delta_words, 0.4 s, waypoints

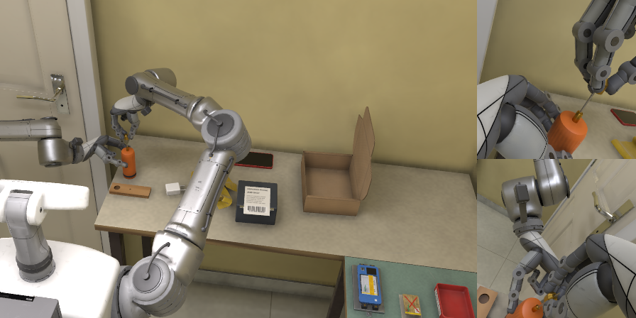R -276 1072 1340, 0 100 0, -96 0 29, 6, tips 17 38 134, 26 61 136, 7 60 135, -11 46 61. L -284 1171 1341, 86 50 -7, -9 1 -100, 34, tips 15 -26 134, 26 -76 135, 7 -76 135, -11 -47 60. Base. Camera 1241, 4 65 76, 100 -6 0

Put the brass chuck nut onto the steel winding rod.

R down 11 away 2 ccw 17 close 6t500509497i498495498m500497498r500499501 L down 9 tipnear 1 close 14t505458482i497523493m499521492r500500500 B500500500
